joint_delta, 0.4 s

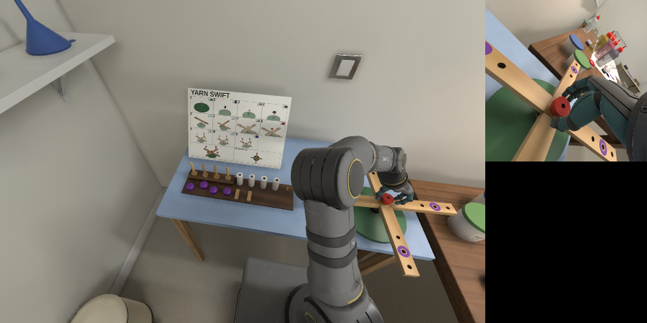R joints -36 38 -70 113 3 36 65, 414 -245 114, 1 1 -100, -2 -100 -1, 45, tips 11 10 104, 18 68 105, 3 68 105. Torso joints 514. Base. Camera 16 171 682, 64 11 -76, 17 -99 0

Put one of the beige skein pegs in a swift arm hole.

R491490487495493514497501t502500500i500501500m500501500 B500500500
